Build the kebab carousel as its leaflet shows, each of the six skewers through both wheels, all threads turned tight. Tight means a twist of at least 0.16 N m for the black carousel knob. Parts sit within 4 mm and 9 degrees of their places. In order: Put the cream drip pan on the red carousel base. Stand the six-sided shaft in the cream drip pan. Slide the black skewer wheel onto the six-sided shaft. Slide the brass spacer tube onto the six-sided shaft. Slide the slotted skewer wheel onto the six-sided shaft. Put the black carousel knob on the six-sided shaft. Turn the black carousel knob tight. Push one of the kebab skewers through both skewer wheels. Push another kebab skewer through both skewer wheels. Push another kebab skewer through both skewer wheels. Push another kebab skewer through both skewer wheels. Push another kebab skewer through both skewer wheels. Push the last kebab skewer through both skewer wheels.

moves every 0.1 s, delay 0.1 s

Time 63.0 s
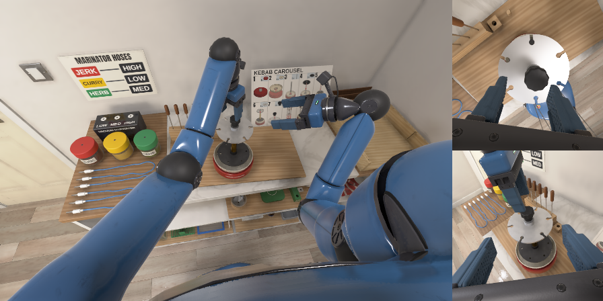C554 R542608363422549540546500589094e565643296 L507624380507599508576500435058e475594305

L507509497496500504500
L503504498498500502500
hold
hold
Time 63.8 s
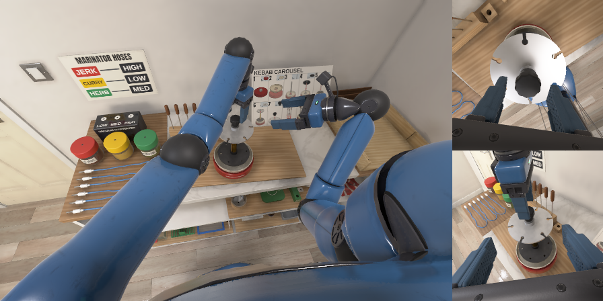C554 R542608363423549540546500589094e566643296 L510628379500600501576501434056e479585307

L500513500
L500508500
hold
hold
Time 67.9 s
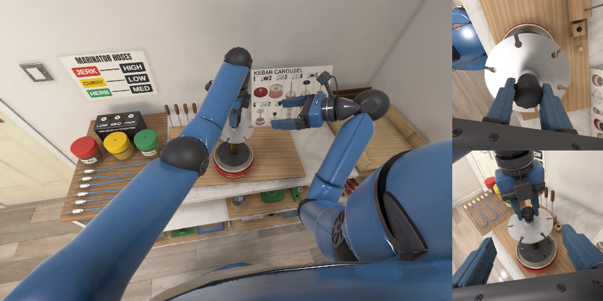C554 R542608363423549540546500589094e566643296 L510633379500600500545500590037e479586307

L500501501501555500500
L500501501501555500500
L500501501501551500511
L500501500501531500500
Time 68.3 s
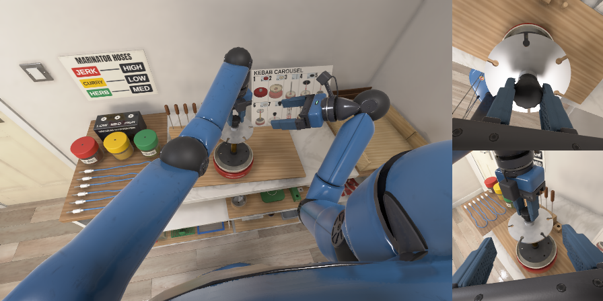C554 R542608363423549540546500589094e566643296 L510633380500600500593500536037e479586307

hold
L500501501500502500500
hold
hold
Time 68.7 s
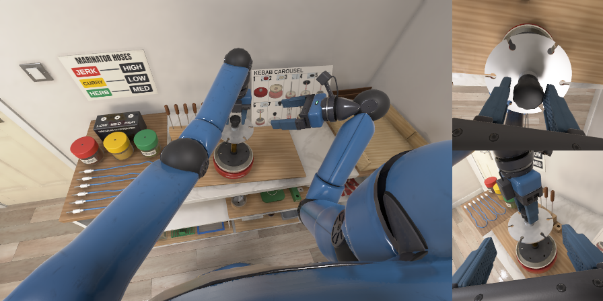C554 R542608363423549540546500589094e566643296 L510634380500600500600500499048e479587307

L501499499
hold
hold
L499500500500476500500
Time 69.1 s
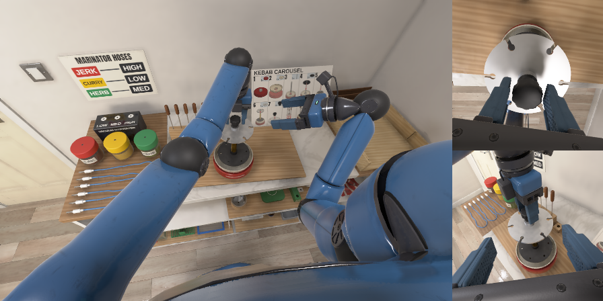C554 R542608363423549540546500589094e566643296 L510634380500600500600500499048e479586307

L499500500500453499500
L500500500500446499500
L500500500500446500500
L500499499500445500500
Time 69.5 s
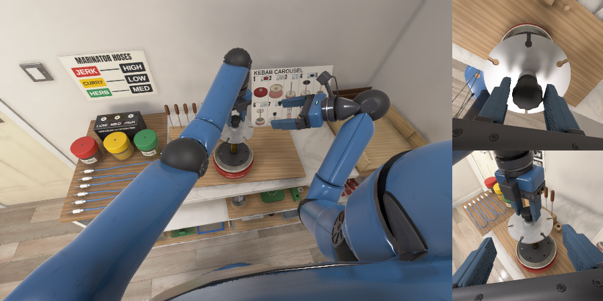C554 R542608363423549540546500589094e566643296 L510634380501600500586499552048e479587307

L500499499500445500500
L500500499500445500500
L500499500500445500500
L500500500499445500500
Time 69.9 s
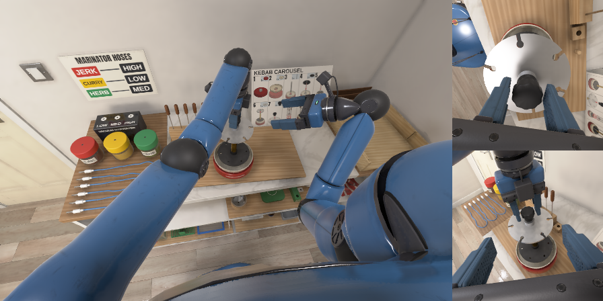C554 R542608363423549540546500589094e566643296 L510634380500600501529499596048e479587306

L500500500500446499500
L500500500500445499500
L500500499500445500500
L500499500500445500500
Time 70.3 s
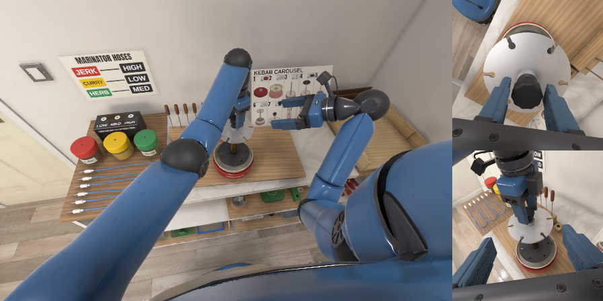C554 R542608363423549540546500589094e566643296 L510634380501600500440500580048e479587306

L500500499500446500500
L500499500500445500500
L500499500500445499500
L500499500500445499500
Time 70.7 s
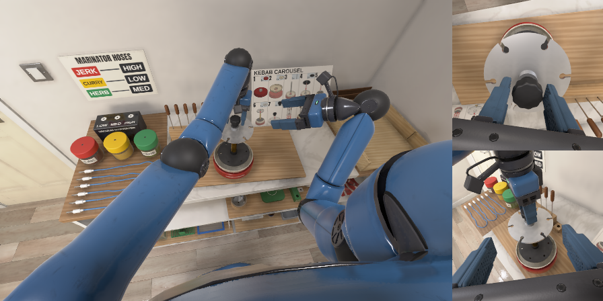C554 R542608363423549540546500589094e566643296 L510634380500600501400500509048e479587307

L499500499500445500500
L500500499500446500500
L500500500500446499500
L500500500500445499500
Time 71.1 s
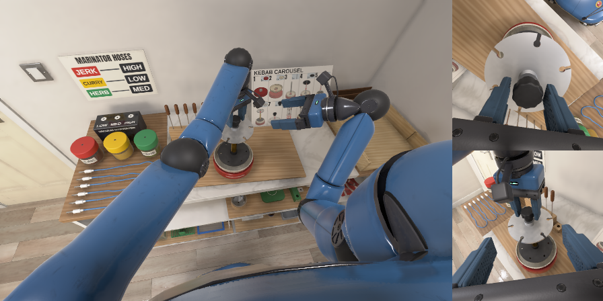C554 R542608363423549540546500589094e566643296 L510634379500600501427500432048e479587306

L500500500500445500500
L500500499500445500500
L500499500500445499480
L500499500500445499500
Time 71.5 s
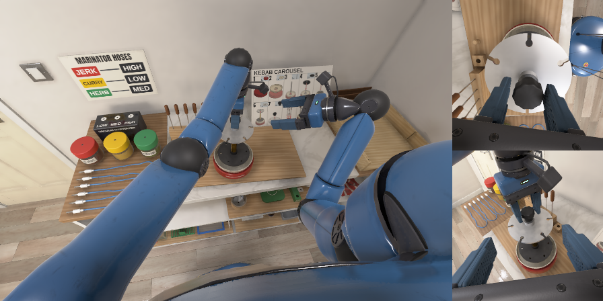C554 R542608363423549540546500589094e566643296 L510634380500600500491500400048e479587306

L500499500500450500500
L500500499500469500500
L500500499500489500500
hold
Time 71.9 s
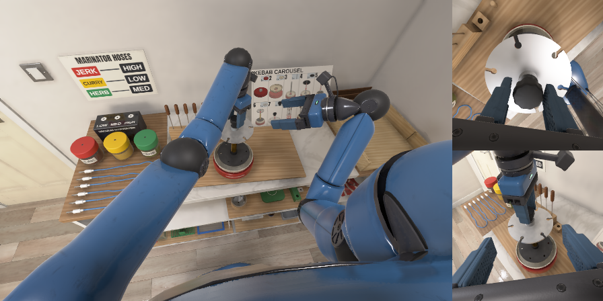C554 R542608363423549540546500589094e566643296 L510634380500600500562500422046e479587306

L500500500
hold
hold
L500500500500523500500
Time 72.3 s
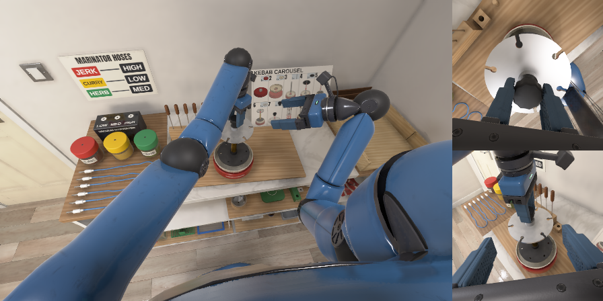C554 R542608363423549540546500589094e566643296 L510634380500600501565500424038e479587307

L500500500500547500500
L500500500500554500500
L499500500500554500500
L499500500500555501500
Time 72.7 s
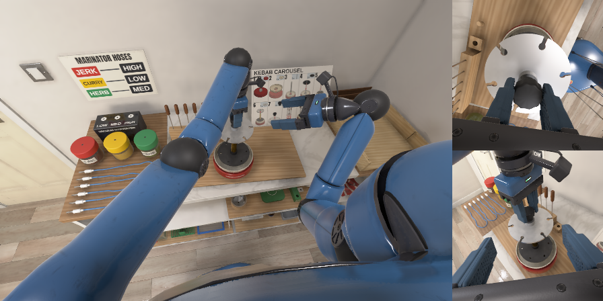C554 R542608363423549540546500589094e566643296 L510634380501600500516500401038e479587307

L500500500500555501500
L500500500501555501500
L500500500501555500500
L499500500501555500500
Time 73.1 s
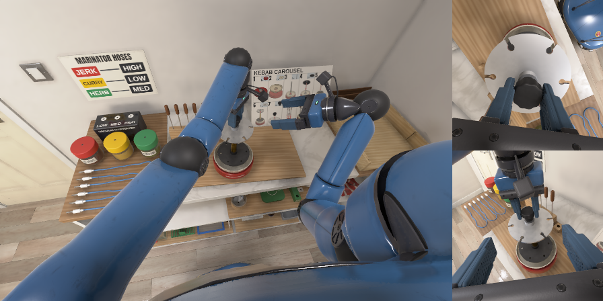C554 R542608363423549540546500589094e566643296 L510634380501600500437500422038e479587307

L500500500501555501500
L500500500501555501500
L500500500500555501500
L499500501500555500500
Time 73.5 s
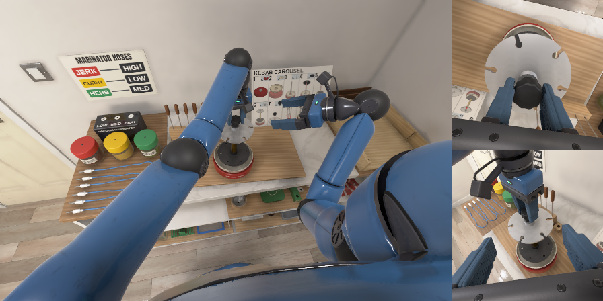C554 R542608363423549540546500589094e566643296 L510634379501600500400501494038e479587307

L499500501501554500500
L500500500501554500500
L500500500501555501500
L500500500501555501500
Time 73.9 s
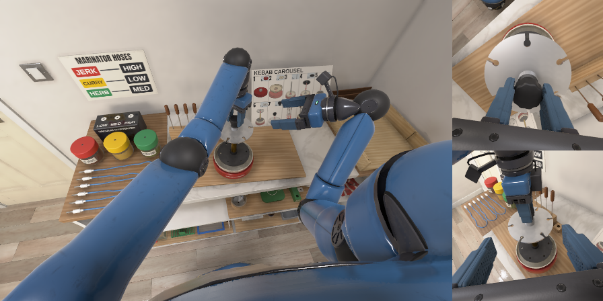C554 R542608363423549540546500589094e566643296 L510634380501600500429501570038e479587307

L500500501501555500500
L500500501501555500500
L500500501501555500500
L500500501501555500500
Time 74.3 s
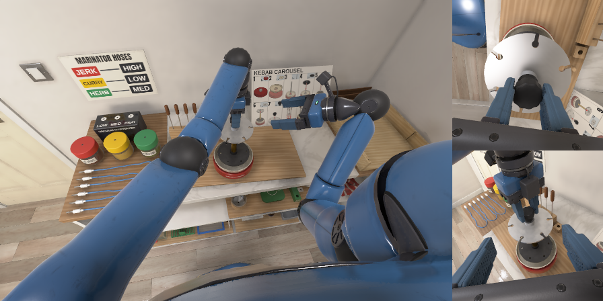C554 R542608363423549540546500589094e566643296 L510634379501600499494501600038e479586307

L500500500501555500500
L500500500501555500500
L501500501501555500500
L501500501501555500500
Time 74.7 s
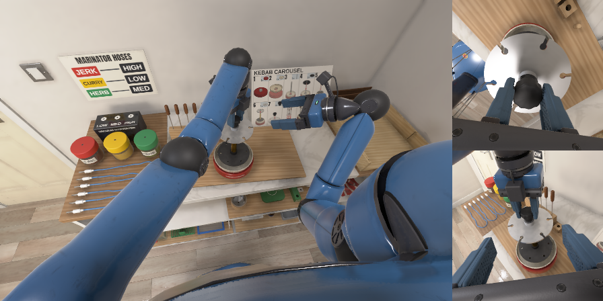C554 R542608363423549540546500589094e566643296 L510634379500600500577500564038e479586307

L500500500501551500510
L500500500501532499500
hold
hold
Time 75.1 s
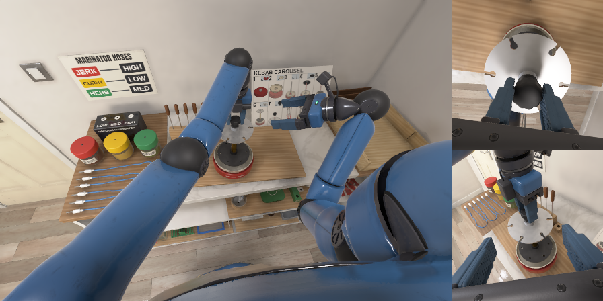C554 R542608363423549540546500589094e566643296 L510634379500600500600500500044e479587307

L500500500500500500500
hold
hold
L500499500500477500500
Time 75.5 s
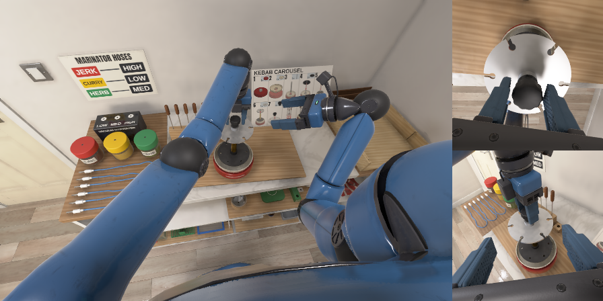C554 R542608363423549540546500589094e566643296 L510634380500600500600500499048e479587307

L500500500500453500500
L500500500500445500500
L500500499500446500500
L500499499500446500500
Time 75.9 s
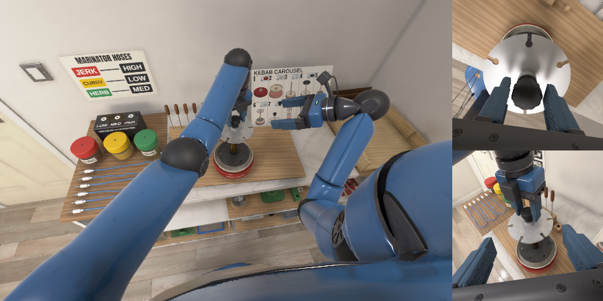C554 R542608363423549540546500589094e566643296 L510634380500600500585500552048e479587307

L500500500500445500500
L500500500500445500500
L500499500500445500500
L500499499500445500500
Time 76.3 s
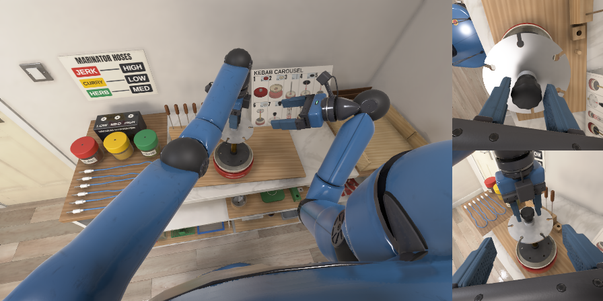C554 R542608363423549540546500589094e566643296 L510634380500600500519500598048e479587307

L500500499500445499500
L500500500500445499500
L499499500500445500500
L499499500500446500500
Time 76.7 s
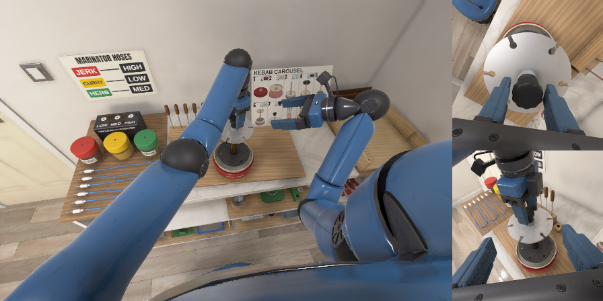C554 R542608363423549540546500589094e566643296 L510634380501600501440500580048e479587306

L500500499500446500500
L500500499500445499500
L500500500500445499500
L500500500499445500500
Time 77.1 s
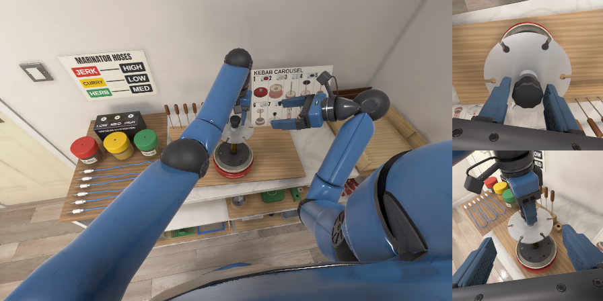C554 R542608363423549540546500589094e566643296 L510634380500600501402500520048e479588306

L500499500499445500500
L500499500500445500500
L500500500501446500500
L500500499501446499500
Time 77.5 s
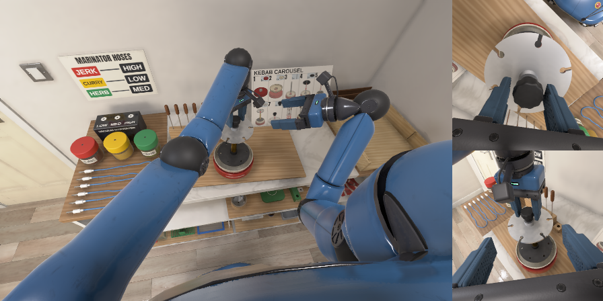C554 R542608363423549540546500589094e566643296 L510634380500600500420500440048e479586307

L500500499500445499500
L500499500499445500500
L500499500500445500479
L500500500500445500500
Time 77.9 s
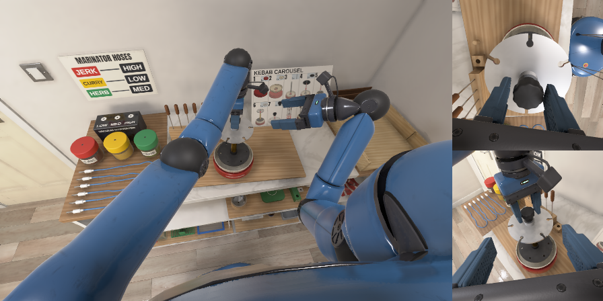C554 R542608363423549540546500589094e566643296 L510634380500600500501500400048e479586307

L500500499500449500500
L500499500500469500500
L500500500500489500500
hold
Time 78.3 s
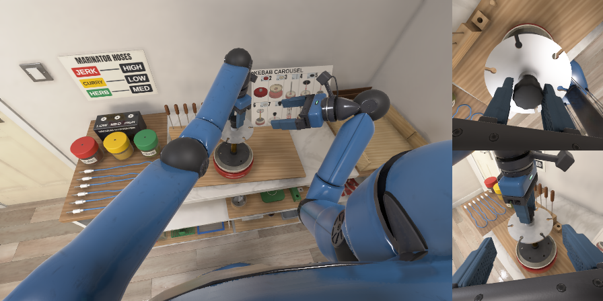C554 R542608363423549540546500589094e566643296 L510634380500600500564500423037e479586307

hold
hold
hold
L500500499501524500500
L500500499501547500500
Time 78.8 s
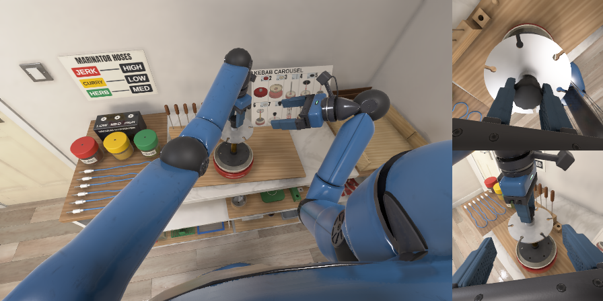C554 R542608363423549540546500589094e566643296 L510634380500600500566500425036e479586307

L500500500500554500500
L500500501500555500500
L500500500500555500500
L500500500500554500500
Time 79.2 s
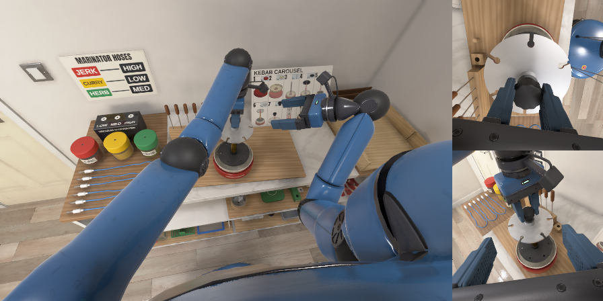C554 R542608363423549540546500589094e566643296 L510634380500600500484500401036e479586307

L500500500501555500500
L499500500501555500500
L500500500501555500500
L500500501501555500500
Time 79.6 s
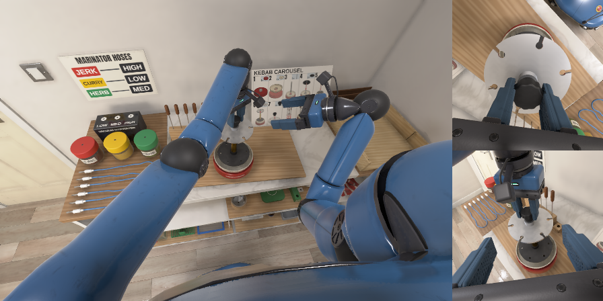C554 R542608363423549540546500589094e566643296 L510634379501600500416501445036e479587307

L500500501501555501500
L500500501501555500500
L500500500501554500500
L500500500501555500500
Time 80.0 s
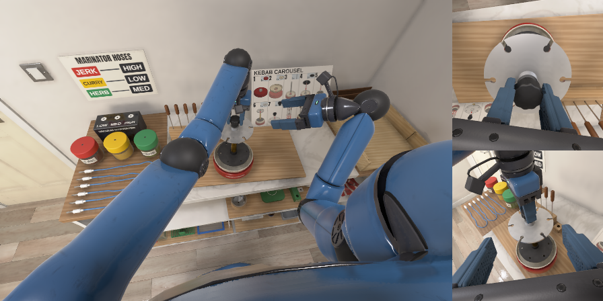C554 R542608363423549540546500589094e566643296 L510634380501600500403501525036e479587307

L500500501500555500500
L500500501500555501500
L500500500501555500500
L500500500501555500500
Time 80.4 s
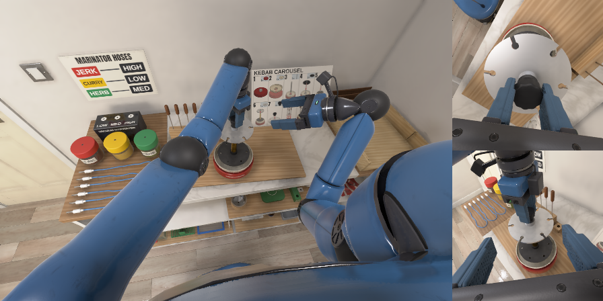C554 R542608363423549540546500589094e566643296 L510634380500600500454500589036e479586307

L500500500501555500500
L500500500501555500500
L500500500501555500500
L500500501501555500500
